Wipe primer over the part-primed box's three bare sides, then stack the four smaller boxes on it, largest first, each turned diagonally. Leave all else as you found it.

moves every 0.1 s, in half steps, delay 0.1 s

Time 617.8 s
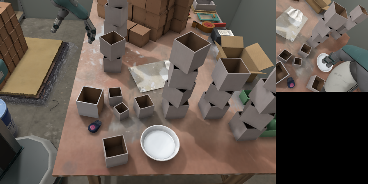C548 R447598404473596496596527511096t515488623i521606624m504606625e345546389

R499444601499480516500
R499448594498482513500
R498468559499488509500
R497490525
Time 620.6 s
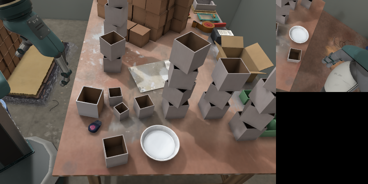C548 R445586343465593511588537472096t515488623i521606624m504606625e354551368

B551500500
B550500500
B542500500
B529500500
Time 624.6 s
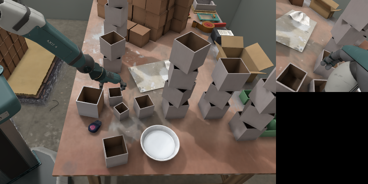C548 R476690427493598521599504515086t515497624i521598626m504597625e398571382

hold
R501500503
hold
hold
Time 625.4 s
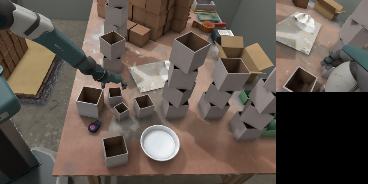C548 R478697434493597522598503517086t515497624i521598626m504597625e402577387

R507556529
R502554511501498498500
R501552503
R500546500
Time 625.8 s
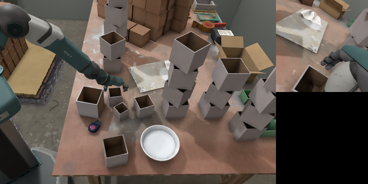C548 R479709440493597522598503520086t515497624i521598626m504597625e407587392

R500536500
R500520500
R498506499
hold
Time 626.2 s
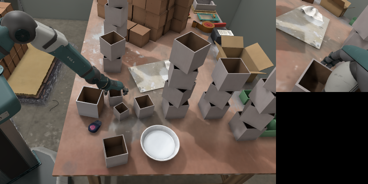C548 R479715440493597522598502520086t515497624i521598626m504597625e410593394

Rt500507500i500495500m500494500
Rt500513500i500489500m500488500
Rt500513500i500490500m500488500
Rt500511500i500490499
Rt500505500i500499500m500499500
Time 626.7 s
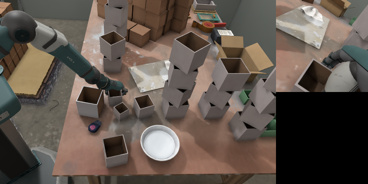C548 R479715440493597522598502520069t515505624i521589626m504589625e410593394

Rt501518499i500492500m500495499
Rt501529497i499485500m500491499
Rt501532496i499481500m500489499
Rt501532495i499479498m500487498
hold
Rt502532495i500479498
hold
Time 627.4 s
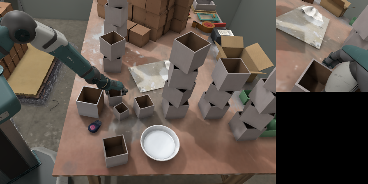C548 R479715440493597522598502520066t515507624i521588625m504589625e410593394

hold
R500482500
R500460500
R500438500
R498428499
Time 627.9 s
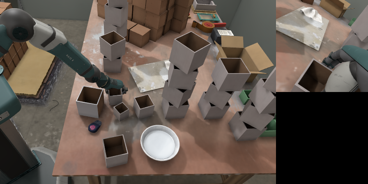C548 R479711440493597522598502520066t515507625i521588625m504589625e409590393

R498452499
R500482500
hold
hold
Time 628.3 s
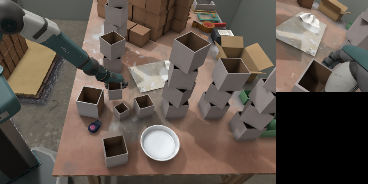C548 R479701440493597522598502520066t515507625i521588625m504589625e405583391

R508508544500494500500
R518516587500488500500
R520522606500486500500
R520520606500488500500
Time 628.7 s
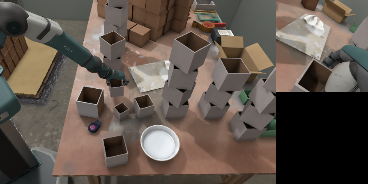C548 R481703449492597522597503524066t515507625i521588625m504588625e406588395

R517518606501488498500
R516518601501488498500
R509512564
hold
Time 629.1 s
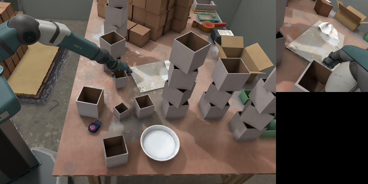C548 R485708471490597520594503533066t515507625i521588625m504588625e408603405

hold
hold
R499512502
R500522500
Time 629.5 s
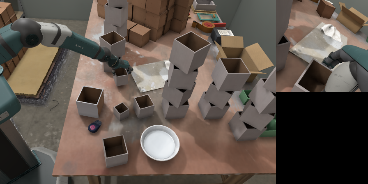C548 R485708474490597521594503534066t515507625i521588625m504588625e408606406

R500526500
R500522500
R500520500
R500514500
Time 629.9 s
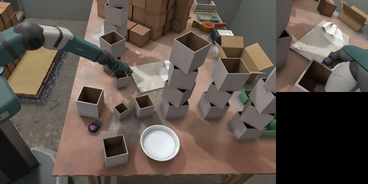C548 R485713474490597521594503534066t515507625i521588625m504588625e408609407

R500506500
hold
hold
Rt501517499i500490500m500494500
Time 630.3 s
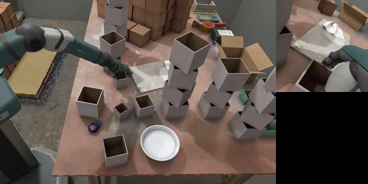C548 R485715474490597521594502534066t515507625i521588625m504588625e409611407

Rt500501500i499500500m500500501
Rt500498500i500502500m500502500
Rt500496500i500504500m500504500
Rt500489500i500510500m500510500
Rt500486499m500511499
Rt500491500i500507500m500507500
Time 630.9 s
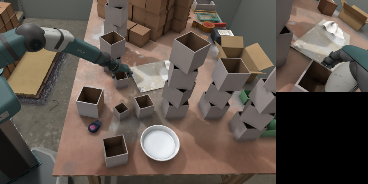C548 R485715474490597521594502534078t515501625i521594626m504594626e409611407

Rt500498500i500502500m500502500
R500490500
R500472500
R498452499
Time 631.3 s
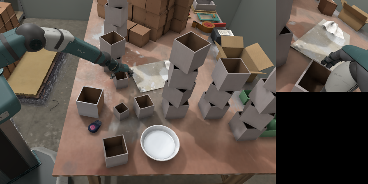C548 R485714474490597521594503534092t515493624i521600625m504601625e409610407

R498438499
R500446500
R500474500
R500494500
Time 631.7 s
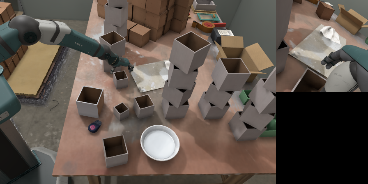C548 R485703474490597521594502534092t515493624i521600625m504601625e407602406

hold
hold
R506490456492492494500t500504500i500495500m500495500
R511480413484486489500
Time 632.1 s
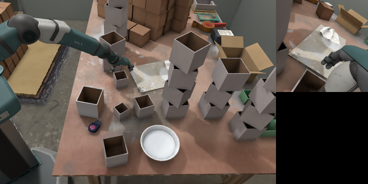C548 R485703474490597521594503534092t515493624i521600625m504601625e407602405

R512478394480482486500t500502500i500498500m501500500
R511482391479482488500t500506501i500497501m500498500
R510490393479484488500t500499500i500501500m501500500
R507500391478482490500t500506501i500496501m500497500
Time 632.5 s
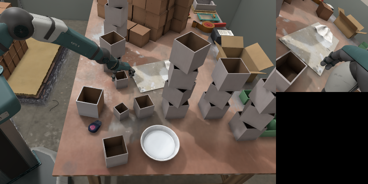C548 R488699453498600507590499544084t515498625i521596626m504597625e407591397

R503512390478482490500t500511501i500492501m500496500
R499520392478482490500t501516501i500489501m500494500
R498528394477484491500
R497528401478486493500t500490498i500507498m500503500
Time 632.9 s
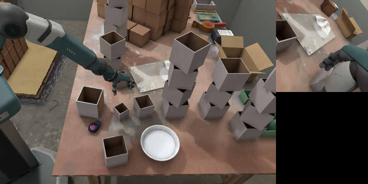C548 R489701429507599491583500556066t515509626i521588627m504593625e408585388

R498518436486490495500
Ri500509499
hold
Rt500498500
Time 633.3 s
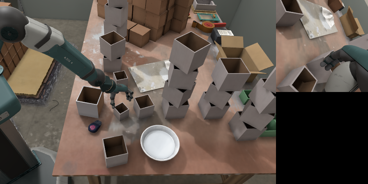C548 R489705416511598482579502562079t515500624i521594625m504595625e410584383

hold
hold
R500534500
R501564498
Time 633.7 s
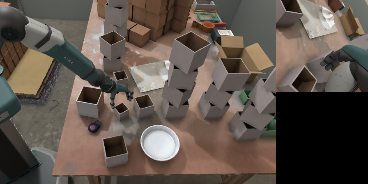C548 R489705415511598482579503562082t515498624i521596626m504595625e410584383

R501568498
R500552500
R497528501
R498508499
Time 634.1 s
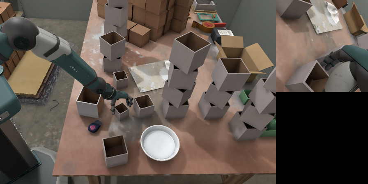C548 R489718415511598481579503562082t515498624i521596626m504595625e414593385

hold
Rt500506500i500495500m500494500
Rt500512500i500489500m500488500
Rt500512500i500489500m500488500
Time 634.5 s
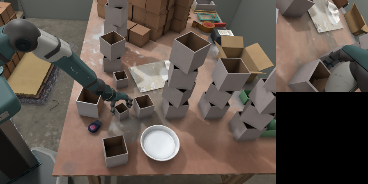C548 R489719415511598481579503562076t515501624i521593626m504592625e415594385

Rt500511500i500490500m500488500
Rt500510500i500489500m500488500
Rt500499500i500497500m500500499
Rt500511499i500496499m500498499
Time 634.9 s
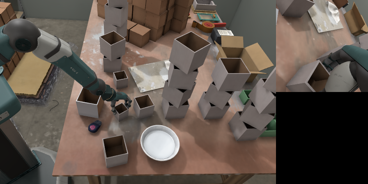C548 R489719415511598482579503562056t515510625i521581626m504581626e415594385

Rt501524496i500490498m500495498
Rt502532494i500484497m500491498
Ri500483498m500490498
Rt502531494i499479497m500486498
hold
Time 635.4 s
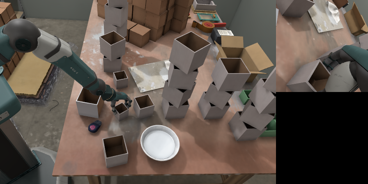C548 R489719415511598481579503562054t515513624i521582625m504582625e415594385

hold
R500480500
R500460500
R500438500
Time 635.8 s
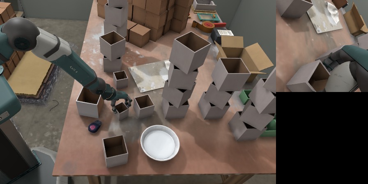C548 R489716415511598482579503562054t515512624i521581625m504581626e414593385

R500430500
R500452500
R498482499
hold
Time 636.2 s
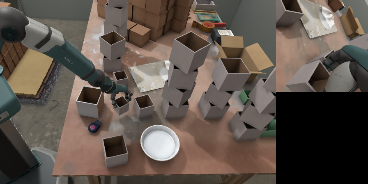C548 R489705415511598482579502562054t515512624i521581625m504581626e410585383

hold
R467490470500502500500
R434482440500506500500
R420480426500508500500
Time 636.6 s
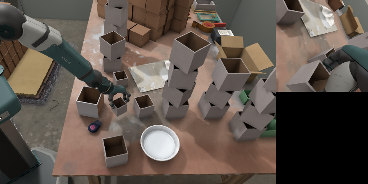C548 R484704411511598481580503561054t515512624i521581625m504581626e409582382

R421484424500508500500
R426494420500510500500
R430502415499512502500
R435514411499516502500
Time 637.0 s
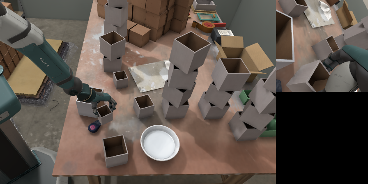C548 R468701395511598481584502555054t515512624i521581625m504581626e402571375

R440522410499518502500
R443528410499518502500
R446532409499520502500
R448534406500520500500t501532493
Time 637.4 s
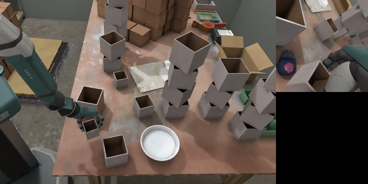C548 R454706376507598480590502544054t515512624i521581625m504581626e401569367

R451534413500520500500
R468520444499512502500
R489506478499504502500
hold
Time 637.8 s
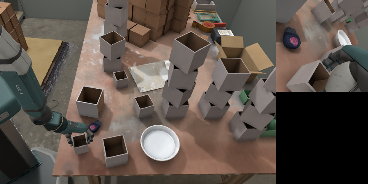C548 R446712362505598479594503533054t515512624i521581625m504581626e405571360

hold
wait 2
R501500498
hold
hold
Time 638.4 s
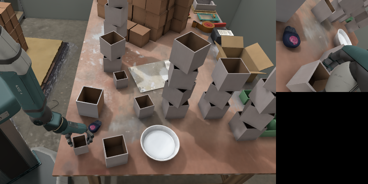C548 R446712362504598479594503533054t515512624i521581625m504581626e405572359

hold
R498510499
R498520499
R501526498
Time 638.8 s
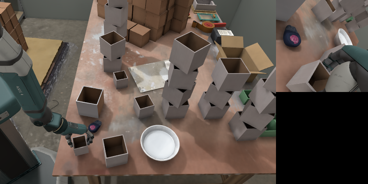C548 R446713362504598479594503533054t515512624i521581625m504581626e405572359

R501524498
R500520500
R500514500
R500508500
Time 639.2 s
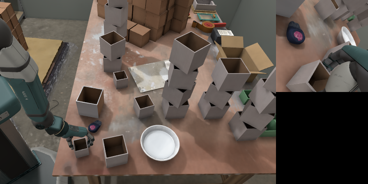C548 R446718361504598479594503533054t515512624i521581625m504581626e409577359

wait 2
Rt501525496i500485498m500491498
Rt500508500i500495500m500497500
Rt500499500i500501500m500501500
Rt500497500i500503500m500503500
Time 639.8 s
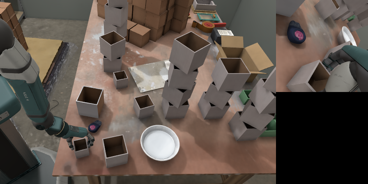C548 R446719361504598479594503533055t515511625i521581625m504581626e410578359

Rt500496500i500505500m500505500
Rt500487499i500515499m500514499
Rt500489500i500511500m500511500
Rt500493500i500506500
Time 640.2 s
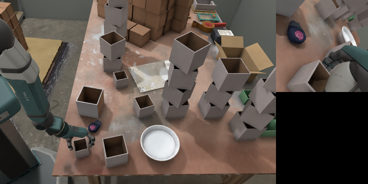C548 R446719361504598479594503533074t515502624i521592625m504591625e410578359

Rt500499500m500501500
hold
R500496500
R500482500
R500462500
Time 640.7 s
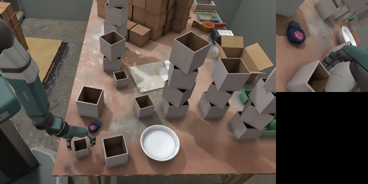C548 R446718361504598479594503533081t515499624i521595625m504594625e410578359

R500444500
R498440499500500500500
R498460499
hold
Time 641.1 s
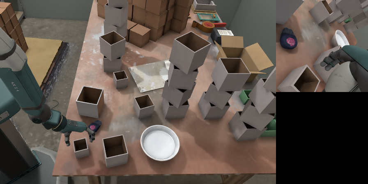C548 R446707361505598479594503533081t515499624i521595625m504594625e402569359

hold
hold
R511490520514516515500t501505500i500495500m500495500
R521480541526534530500
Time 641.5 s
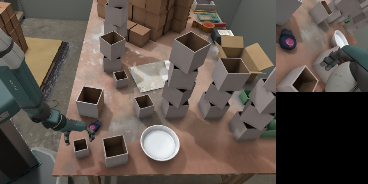C548 R446706362503598480595504531080t515499624i521594625m504594625e400567359

R525478549528542536500t500505500i500495500m500495500
R524480550524546536500t500505500i500495500m500495500
R524478550521546536500t500501500i500499500m500499500
R521478551517548536500t500509500i500495500m500497499
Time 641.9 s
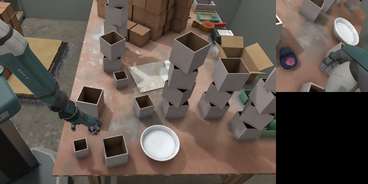C548 R450702373474597503597526503067t515505624i521587625m504588625e397565362

R521480554511550537500t500503500i500498500m500498500
R521482554507550536500t500508500i500495500m500497500
R520482552502550536500t500498500i501500500m500499500
R518482548499548533500t500498500
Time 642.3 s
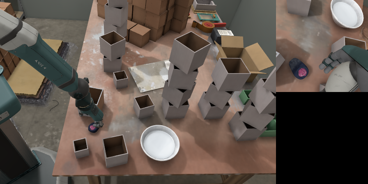C548 R454697385454586524581551472058t515511624i521584625m504585625e400567367

R511488530498530521500i500502500
hold
hold
R498500499500500500500
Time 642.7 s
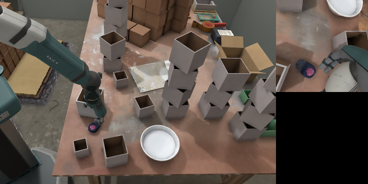C548 R456695391449580532568560458061t515509624i521585625m504585625e403571370

R500500500
hold
R500506500
R500534500500504500500
